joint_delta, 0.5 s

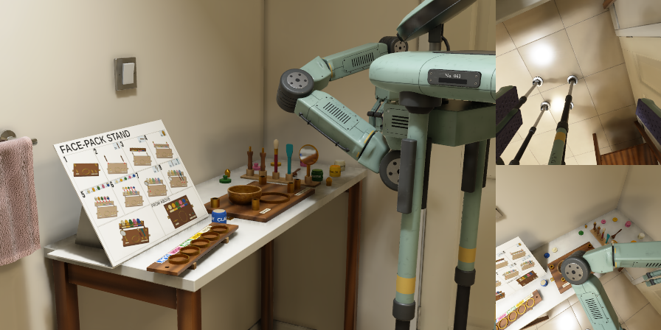R joints -26 117 54 118 48 104 73, 446 -226 1011, 0 0 -100, 0 -100 0, 120. Torso joints 544. Base. Camera -709 1342 1324, 74 -64 -22, -65 -76 0

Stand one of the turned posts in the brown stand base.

R501500502499501500501501 B546412591
